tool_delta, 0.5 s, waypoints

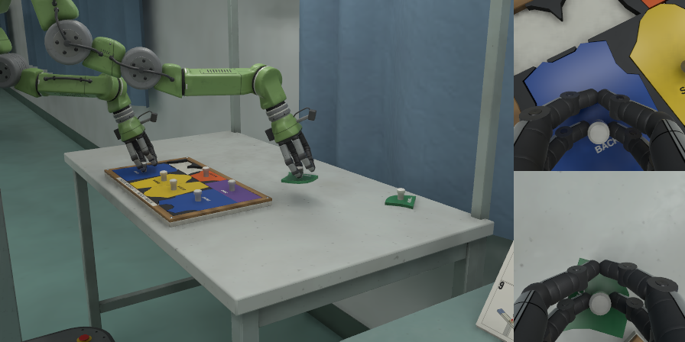R 119 403 1436, 42 90 -9, -22 0 -98, 0, tips 18 -6 146, 18 7 146, -18 16 146, -18 -15 146. L -338 447 1678, 38 93 1, 5 0 -100, 0, tips 18 4 146, 18 -9 146, -18 -16 147, -18 16 147. Base. Camera 491, 0 27 96, 100 2 0

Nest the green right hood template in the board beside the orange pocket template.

R482485481509500482500t500502499i500497498m500496498r500505499 L500500500500500500586t500556505i500448504m500454503r500546503 B500500500
